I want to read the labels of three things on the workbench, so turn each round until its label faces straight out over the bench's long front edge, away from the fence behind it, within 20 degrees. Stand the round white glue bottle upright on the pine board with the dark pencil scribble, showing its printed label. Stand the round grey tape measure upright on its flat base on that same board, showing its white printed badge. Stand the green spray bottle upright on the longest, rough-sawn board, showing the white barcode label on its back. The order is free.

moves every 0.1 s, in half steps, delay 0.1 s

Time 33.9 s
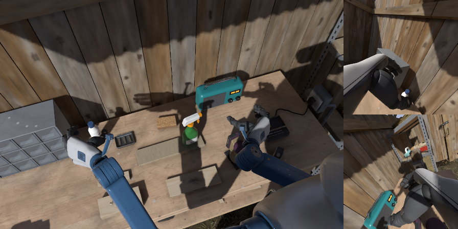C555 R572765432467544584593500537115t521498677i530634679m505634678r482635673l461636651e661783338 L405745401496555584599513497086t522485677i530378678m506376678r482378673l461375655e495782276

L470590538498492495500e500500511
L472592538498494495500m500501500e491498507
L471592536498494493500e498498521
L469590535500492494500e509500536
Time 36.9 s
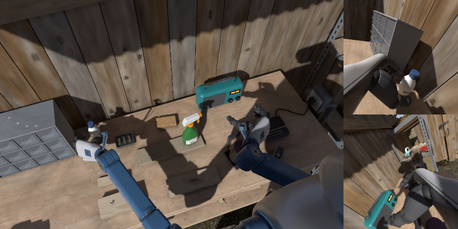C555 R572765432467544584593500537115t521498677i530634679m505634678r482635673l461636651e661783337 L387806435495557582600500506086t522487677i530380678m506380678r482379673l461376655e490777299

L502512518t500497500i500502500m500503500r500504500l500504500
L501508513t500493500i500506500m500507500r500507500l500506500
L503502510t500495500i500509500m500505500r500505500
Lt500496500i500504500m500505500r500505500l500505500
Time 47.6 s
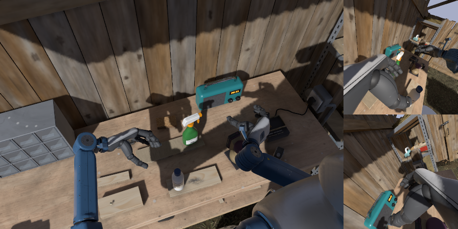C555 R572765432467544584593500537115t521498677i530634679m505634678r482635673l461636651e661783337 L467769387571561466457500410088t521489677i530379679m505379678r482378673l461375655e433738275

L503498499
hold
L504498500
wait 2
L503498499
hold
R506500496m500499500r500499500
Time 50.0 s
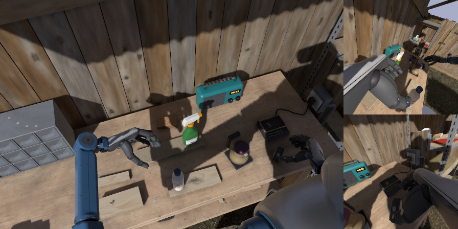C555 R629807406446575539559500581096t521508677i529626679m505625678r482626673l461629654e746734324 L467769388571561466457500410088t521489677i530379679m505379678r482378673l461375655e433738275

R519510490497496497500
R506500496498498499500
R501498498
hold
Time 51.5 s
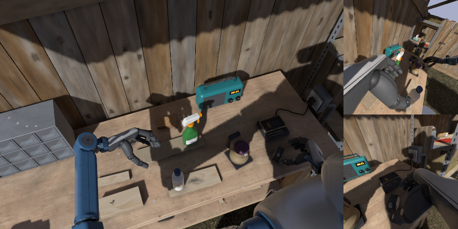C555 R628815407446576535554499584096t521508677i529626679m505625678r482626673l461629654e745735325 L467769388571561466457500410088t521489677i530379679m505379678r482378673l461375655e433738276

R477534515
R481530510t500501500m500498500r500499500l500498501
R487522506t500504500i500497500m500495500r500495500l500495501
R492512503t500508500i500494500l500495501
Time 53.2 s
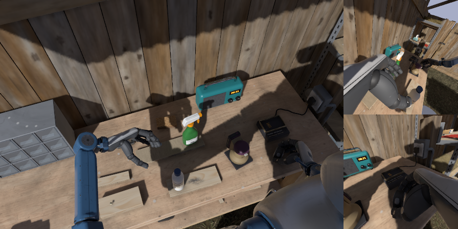C555 R622822410446577535553499585067t522521677i529609678m506611678r482608673l461614655e739743325 L467769388571561466457500410088t521489677i530379679m505379678r482378673l461375655e433738275

Rt500500499i500499500l500497500
Rt500509499i500497499m500497499l500494500
Rt501518498i500494499m500496499
Rt501522497i500490498m500494499
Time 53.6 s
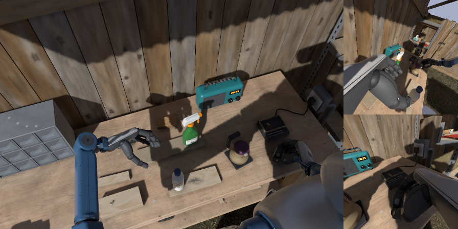C555 R622822410446577534553500585065t522522676i529607678m506610678r482603673l461609655e739744325 L467769388571561466457500410088t521489677i530379679m505379678r482378673l461375655e433738275

hold
R503490499t501520497i500488498m500492499r500499500l500498500
R503474499
R501454498500498500500e514480519
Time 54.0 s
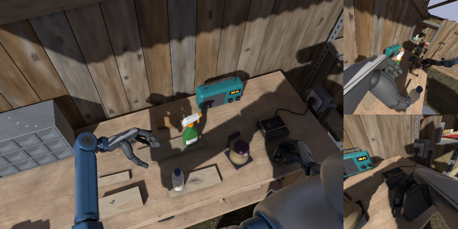C555 R622821410446577535553500585063t521524676i530607678m505610678r482603673l461606655e740743325 L467769388571561466457500410088t521489677i530379679m505379678r482378673l461375655e433738275

R495436496500494500500e519470527
R484424496500486500500e523460535
R471416493500476500500e525450546
R461420491499466502500e524444553
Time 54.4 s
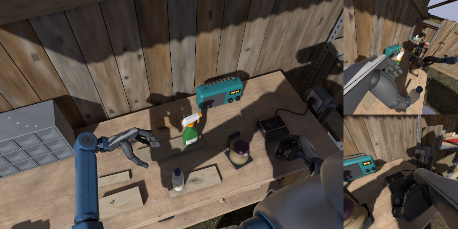C555 R620807409444577531547499588063t521524677i530606678m505610678r482602673l461606655e745734332 L467769388571561466457500410088t521489677i530379679m505379678r482378673l461375655e433738275

R457434489499462502500e520446553
R457444489499462502500e515450549
R457450489499462502500e509454549
R455452489501462503500e507458548
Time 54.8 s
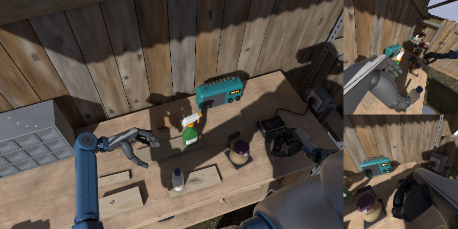C555 R610794407438577514522500598063t521524677i530606678m505610678r482602673l461605655e748724342 L467769388571561466457500410088t521489677i530379679m505379678r482378673l461375655e433738275

R455454489501464503500e502464548
R455454489500462500500
R454454491500462500500
R454454491499462502500
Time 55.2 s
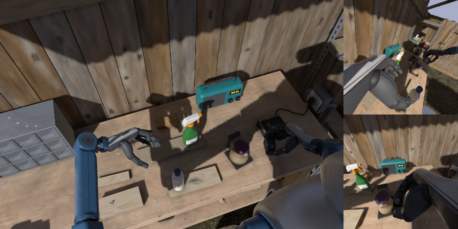C555 R599785404437577497494500600063t521524677i530606678m505610678r482602673l461605655e748718352 L467769388571561466457500410088t521489677i530379679m505379678r482378673l461375655e433738275

R454454491499464502500
R454454491499464502500
R455458489499464502500
R456464491499464502500
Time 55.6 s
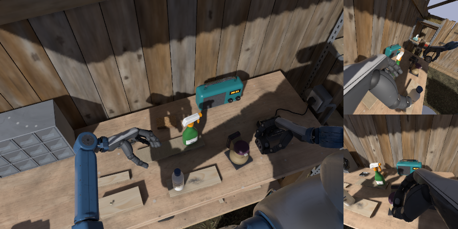C555 R589776401440577479467500594063t521524677i530606678m505610678r482602673l461605655e744714363 L467769388571561466457500410088t521489677i530379679m505379678r482378673l461375655e433738275

R454472491499464502500
R452478490499464502500t503520497m501492498
R451484489501464503500
R450492491501464503500e450498566
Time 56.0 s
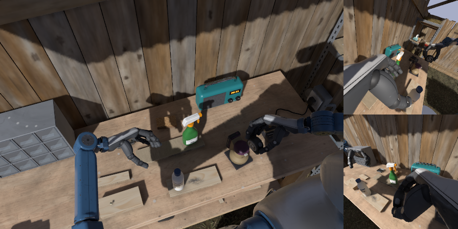C555 R579772398448577463443500582063t522524677i530606678m506610678r482602673l461605655e737713376 L467769388571561466457500410088t521489677i530379679m505379678r482378673l461375655e433738275

R450502491500464500500
R450508491500464500500
R451516489499464502500
R451524489499464502500
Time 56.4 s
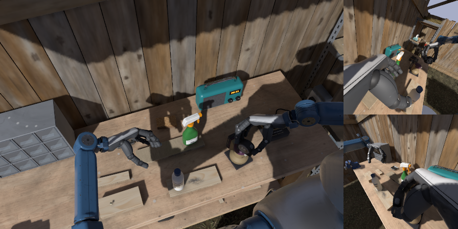C555 R568773395460577450422500563063t522524677i530606678m506610678r482602673l461605655e724715389 L467769388571561466457500410088t521489677i530379679m505379678r482378673l461375655e433738275

R451530489502464501500
R449534488502466501500
R449538486500466500500
R449538486500466500500
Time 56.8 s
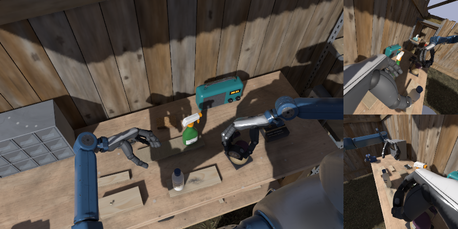C555 R558781392475577441408500539063t522524677i530606678m506610678r482602673l461605655e707723398 L467769388571561466457500410088t521489677i530379679m505379678r482378673l461375655e433738275

R449534486502466501500
R449534486502464501500
R452536485502464501500e397530526
R452538485502466501500e397526522
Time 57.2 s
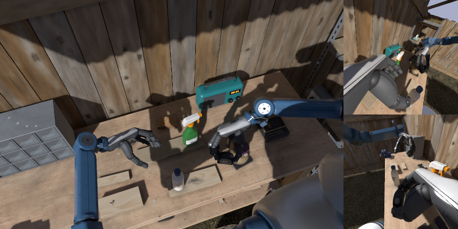C555 R547790389492576436401500512063t522524677i530606678m506610678r482602673l461605655e686731404 L467769388571561466457500410088t521489677i530379679m505379678r482378673l461375655e433738275

R450538485502466501500e392526517
R450540485502466501500e385526513
R450544485502466501500e381522507
R456548487502468501500
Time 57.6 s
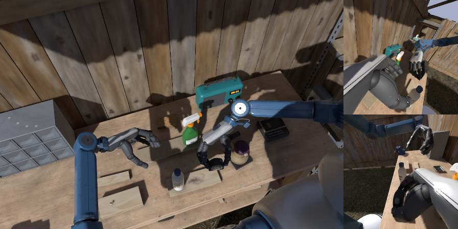C555 R537800386509576436401499485063t522524677i530606678m506610678r482602673l461605655e662736407 L467769388571561466457500410088t521489677i530379679m505379678r482378673l461375655e433738275

R464552488503474499500
R478548491503484499500
R491536494
R501524498504498501500
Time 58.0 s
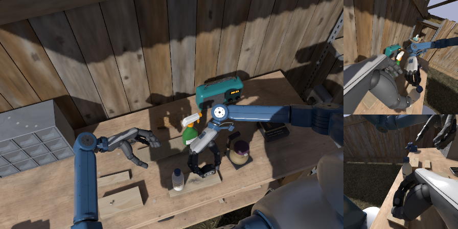C555 R530811384521576438405500468063t522524677i530606678m506610678r482602673l461605655e647740404 L466769388571561466457500410088t521489677i530379679m505379678r482378673l461375655e433738275

hold
hold
hold
hold
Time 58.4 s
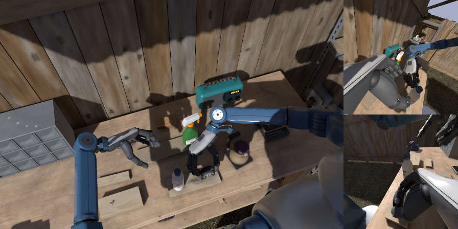C555 R530814384521577439405500467063t522524677i530606678m506610678r482602673l461605655e647741404 L467769388571561466457500410088t521489677i530379679m505379678r482378673l461375655e433738275

R503498499
R504504500
R506508500
R504508500
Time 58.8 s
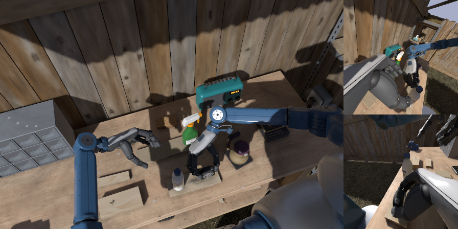C555 R530815384521577439405500468063t522524677i530606678m506610678r482602673l461605655e647742404 L467769388571561466457500410088t521489677i530379679m505379678r482378673l461375655e433738275

R504506500
R503506499
R503506499
R503506499
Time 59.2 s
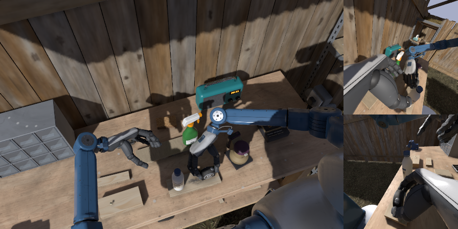C555 R530817384521577439405500468063t522524677i530606678m506610678r482602673l461605655e646742403 L467769388571561466457500410088t521489677i530379679m505379678r482378673l461375655e433738275

R503508499
R503508499
R503496499
R503494499
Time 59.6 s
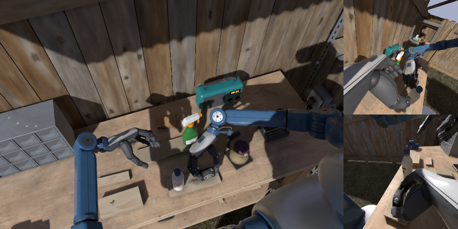C555 R530818384520577439405499467063t523523677i530606678m506609678r482602673l461605655e646743402 L467769388571561466457500410088t521489677i530379679m505379678r482378673l461375655e433738275

hold
hold
hold
hold
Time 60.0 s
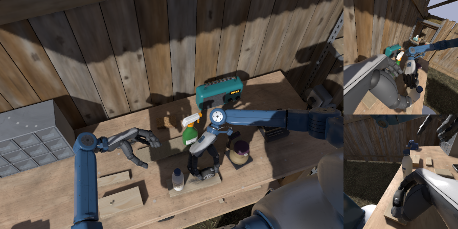C555 R530818384521577439405500468063t523524677i530606678m506610678r482602673l461605655e646743403 L467769388571561466457500410088t521489677i530379679m505379678r482378673l461375655e433738275

R503498499t500512498i500493499m500495499
Rt500502500i500499500m500499500
Rt500499500i500501500m500501500r500501500l500501500
hold
Rt501500500i500501500m500501500r500502500l500502500
Rt500499500i500501500m500501500r500502500l500502500
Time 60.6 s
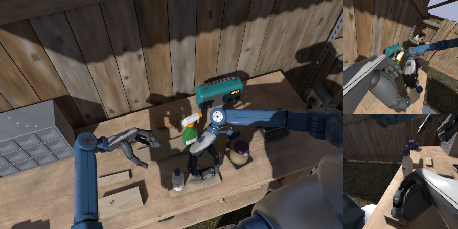C555 R530818384521577439405500468067t523521677i530608678m506611678r482604673l461607655e646743403 L467769388571561466457500410088t521489677i530379679m505379678r482378673l461375655e433738275

Rt500496500i500504500m500505500r500505500l500505500
Rt499494500i500508500m500506500r500509500l500509500
Rt499496500r500511500l500509500
Rt499499500m500501500l500507500
hold
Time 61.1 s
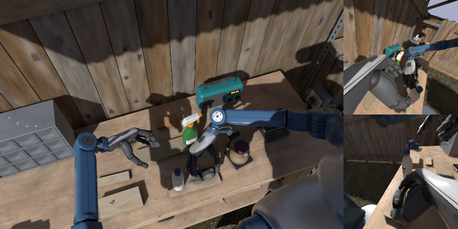C555 R530818384521577439405500468079t522516677i530615678m506617678r482614673l461616656e646743403 L467769388571561466457500410088t521489677i530379679m505379678r482378673l461375655e433738275

Rl500502499
R503494499t500498500i500502500m500502500r500503500l500503499
R502488501t500495500i500506500m500505500r500506500l501503500
R502474505t500491500i500509500m500509500r500509500l500508500
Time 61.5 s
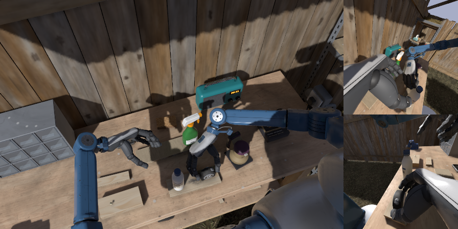C555 R530817385521577440405500468082t522515677i530618678m506618678r482619673l461621655e646742403 L467769388571561466457500410088t521489677i530379679m505379678r482378673l461375655e433738275

R501456509t500491500i500509500m500509500r500509500l500508499
R497436512
R497418514l500503499e499466525
R497404512l500501500e502458529
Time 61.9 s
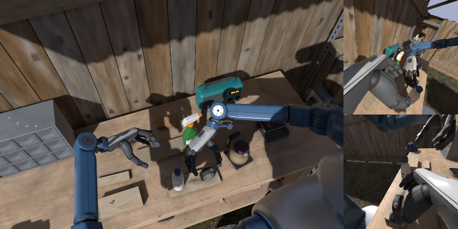C555 R529804387520577440405500468099t522506677i530627678m506627678r482627673l461629654e648737407 L467769388571561466457500410088t521489677i530379679m505379678r482378673l461375655e433738275

R499398508l500501500e502460527
R510402506498500499500e510462523
R532410511e528464522
R554420515e545468518
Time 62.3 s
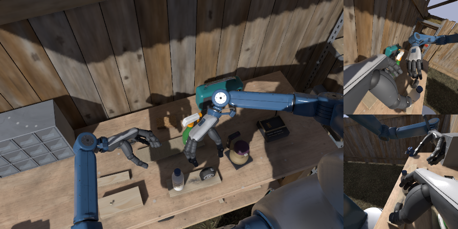C555 R531783390520577440405500468100t522506677i530627678m506627678r482628673l461630654e653728412 L467769388571561466457500410088t521489677i530379679m505379678r482378673l461375655e433738275

R575440521e558474510
R588456526e565478504
R594466529e569480499
R594474529e568482497
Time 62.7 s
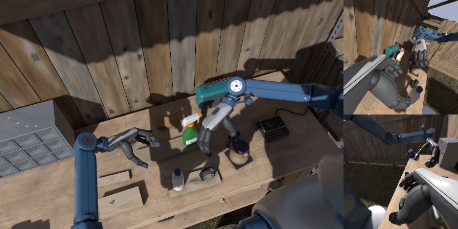C555 R549772395520578440405500468100t522506677i530627678m506627678r482628673l461630654e670723414 L467769388571561466457500410088t521489677i530379679m505379678r482378673l461375655e433738275

R596478529e567480494
R598480530
R598480530
R590484527
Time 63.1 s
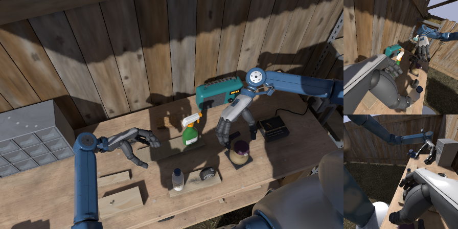C555 R569768402520577440405499468100t522506677i530627678m506627678r482628673l461630654e687718411 L467769388571561466457500410088t521489677i530379679m505379678r482378673l461375655e433738275

R577488522
R556492516e527484496
R529496507
R508498501
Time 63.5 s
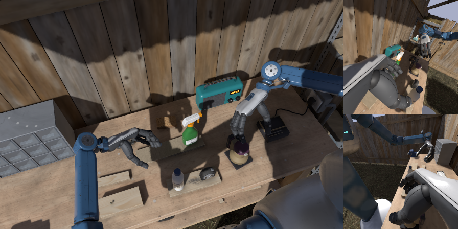C555 R581766406520577439405499468100t522506677i530627678m506627678r482628673l461630654e696715409 L467769388571561466457500410088t521489677i530379679m505379678r482378673l461375655e433738275

hold
hold
hold
hold
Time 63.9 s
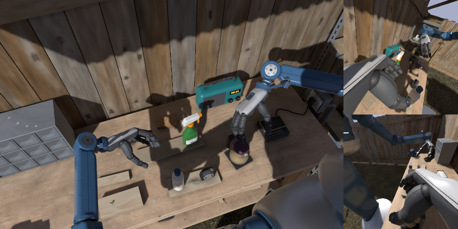C555 R581766405521577439405500468100t522506677i530627678m506627678r482628673l461630654e695715409 L467769388571561466457500410088t521489677i530379679m505379678r482378673l461375655e433738275

hold
hold
hold
hold
hold
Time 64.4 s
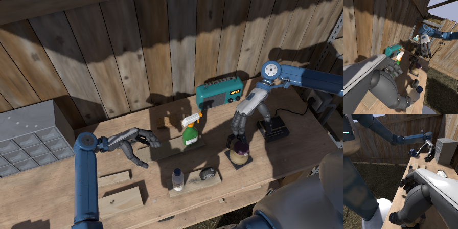C555 R581766405521577439405500468100t522506677i530627678m506627678r482628673l461630654e695715409 L467769388571561466457500410088t521489677i530379679m505379678r482378673l461375655e433738275

hold
hold
hold
hold
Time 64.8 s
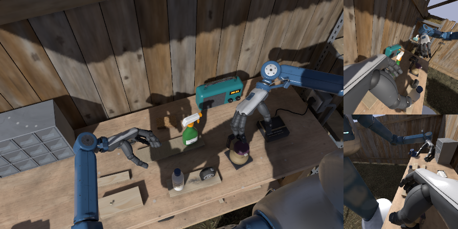C555 R581766405521577439405500468100t522506677i530627678m506627678r482628673l461630654e695715409 L467769388571561466457500410088t521489677i530379679m505379678r482378673l461375655e433738275

done
